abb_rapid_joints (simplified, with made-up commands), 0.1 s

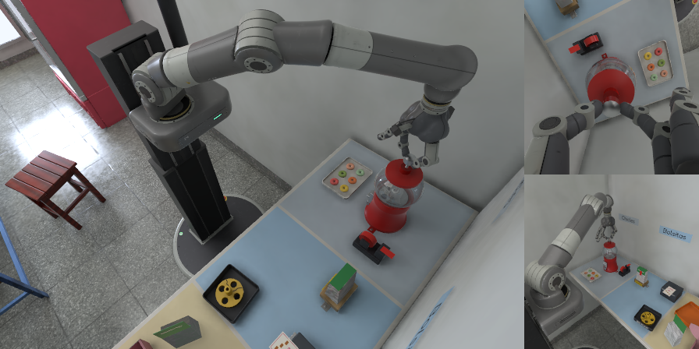R joints -16 59 32 52 -55 90 -138, 693 360 333, 0 -1 -100, -89 45 0, 23, tips 0 -25 175, 30 101 175, 0 21 177, -30 99 175. Torso joints 972. Base. Camera 844 -280 1012, -49 37 -79, 70 71 -10
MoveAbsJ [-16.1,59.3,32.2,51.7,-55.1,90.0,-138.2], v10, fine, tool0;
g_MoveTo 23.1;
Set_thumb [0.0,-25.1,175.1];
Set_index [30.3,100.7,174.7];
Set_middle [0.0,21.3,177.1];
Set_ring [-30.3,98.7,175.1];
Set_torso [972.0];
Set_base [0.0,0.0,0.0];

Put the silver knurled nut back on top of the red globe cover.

MoveAbsJ [-15.9,59.2,32.2,52.2,-55.0,89.4,-137.7], v20, fine, tool0;
g_MoveTo 8.5;
Set_thumb [0.0,-6.3,167.5];
Set_index [30.3,106.6,170.2];
Set_middle [0.0,-8.0,164.3];
